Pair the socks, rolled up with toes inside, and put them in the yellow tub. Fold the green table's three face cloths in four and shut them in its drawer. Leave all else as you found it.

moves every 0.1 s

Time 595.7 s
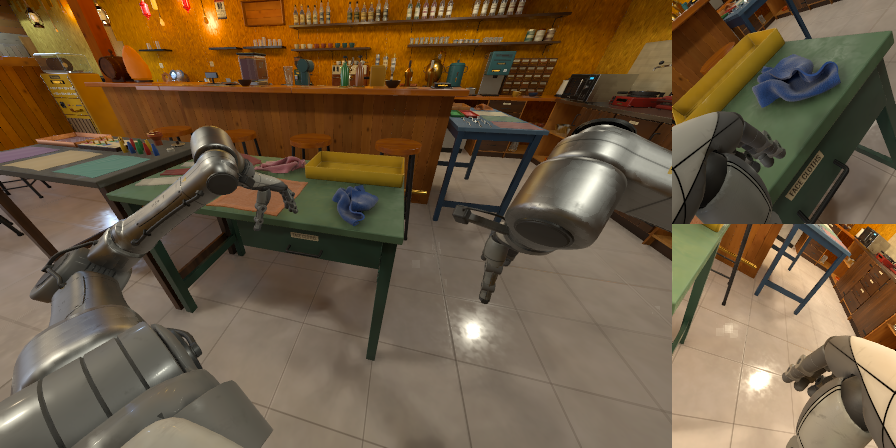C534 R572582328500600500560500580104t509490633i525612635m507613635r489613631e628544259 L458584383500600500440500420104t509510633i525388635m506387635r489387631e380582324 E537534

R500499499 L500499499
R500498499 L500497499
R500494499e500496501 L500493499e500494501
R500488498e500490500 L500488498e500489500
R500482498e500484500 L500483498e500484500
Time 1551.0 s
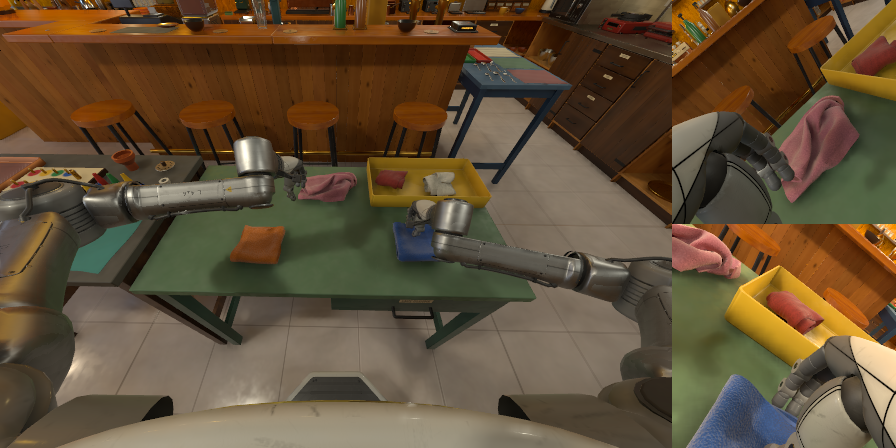C551 R563645368500599510504490599035t514525634i525576636m507576635r489577632e634589285 L469617382503600509474509404041t514478634i525420635m507420635r489420631e381571312 E500550

R499499500505500500500t499496500i500504500m500504500r500504500
R500499500504500499500t499493500i500506500m500506500r500506500
Rt498490500i500508500m500508500r500508500
Rt499491500
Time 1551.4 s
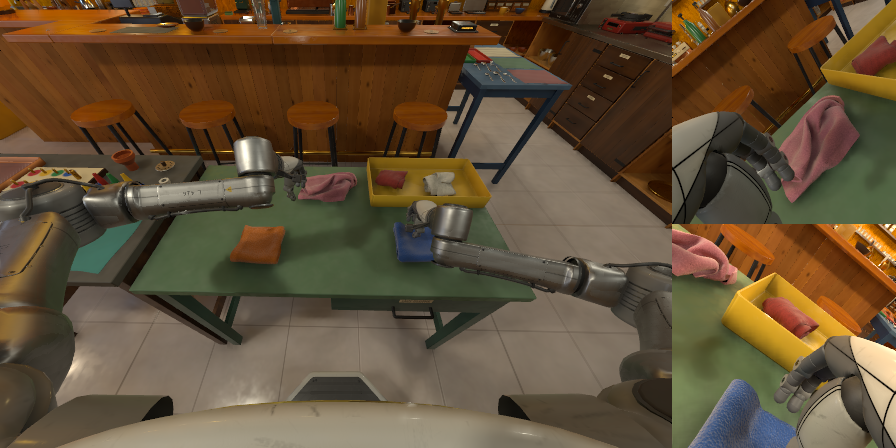C551 R563645369501599515504485599049t513518634i525583636m507583635r489584632e634591284 L469617382503600509474509404041t514478634i525420635m507420635r489420631e381571312 E500550

Rt499493500
hold
hold
Rt500499500
R499494499e501494503 L498497497
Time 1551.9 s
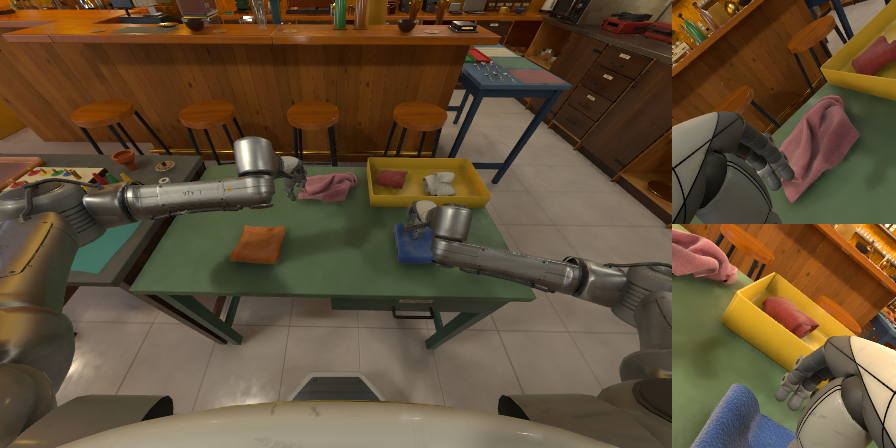C551 R563645369501599515504485599054t513514634i525585636m507585635r489585632e634591284 L469617382503600509474509404041t514478634i525420635m507420635r489420631e381571312 E500550

R499489499t500501500 L495495494
R500482499 L492492492
R499478499t500502500i500499500m500499500r500499500 L490490489t500499500i500501500m500501500r500501500
R498474501501503502500t500503500i500498500r500497500 L488488487499499498500t500496500i500502500
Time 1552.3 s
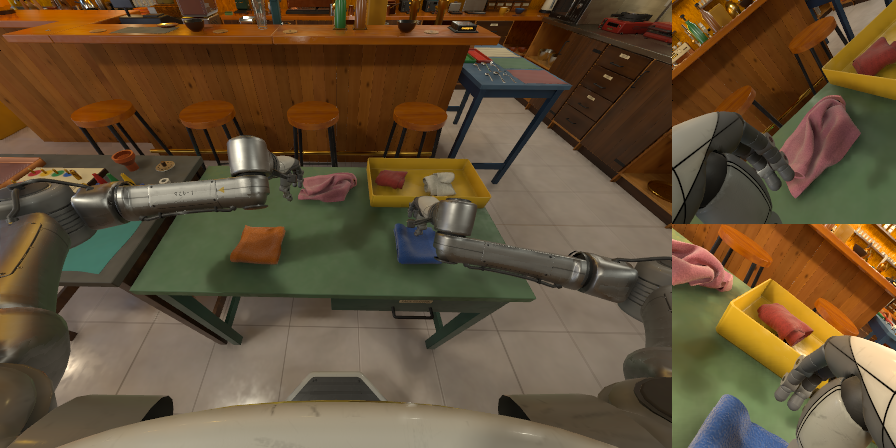C551 R563640369501599515504485599054t513515634i525584636m507584635r489585632e635587285 L467615380503600509474510404041t514478634i525420635m507420635r489420631e378569310 E500550

R496473504501507503500t500508499i500495499m500498499r500494500 L486487486499498497500t500499500i500501500
R492472510501509504500t500503500i500499500m500499500r500499500 L484487485498497495500t500498500i500501500m500501500r500501500
R487473516502510504500t500503500i500498500m500499500r500500499e485499523 L484486485498497495500t500500501i500501500m500501500r500502500
R483476521502511504500t500507499i500496500m500497500r500501500e479502528 L484487486498498495500t500497500i500502500
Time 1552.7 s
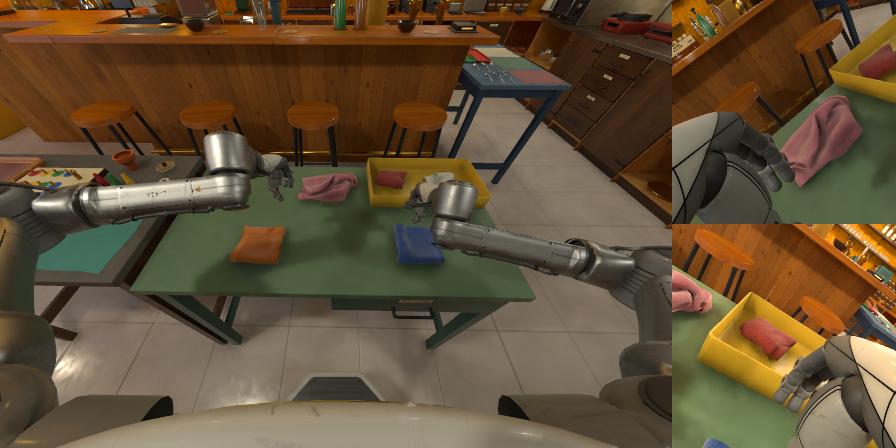C551 R560629373497599516516484597047t513519634i525582635m507583635r489582631e632586290 L461610374509599507478509403037t514476634i525422635m507422635r489421631e371566304 E500550

R481478524502511504500t500502500i500498500r500499500e475504530 L485487486499498494500t500499500i500501500m500501500
R479482526502511504500t500503500i500498500m500499500e471506530 L485489486499498494500i500501500m500501500r500501500
R479486526502511504500t500506500i500496500m500498500r500498500e470507528 L486489487498497495500m500502500
R479491524503511504500t500499500i500499500m500500501e469509525 L488491488498498495500i500501500
